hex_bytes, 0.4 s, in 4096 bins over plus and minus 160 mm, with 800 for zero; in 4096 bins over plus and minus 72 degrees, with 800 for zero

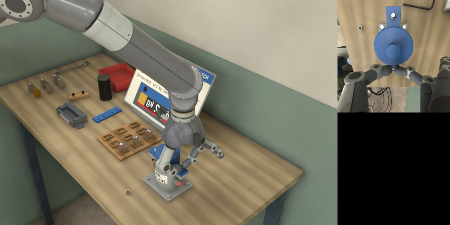R 36 719 791, 0 100 0, 79 0 62, 6, tips 0 -16 158, 30 120 161, 0 13 160, -30 120 161. Base. Camera 818, 0 56 83, 100 0 0

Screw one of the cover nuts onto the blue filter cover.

7F97F87FE801801B36FFC80081B7F88007AE83A8007E17FC80078484F800800800
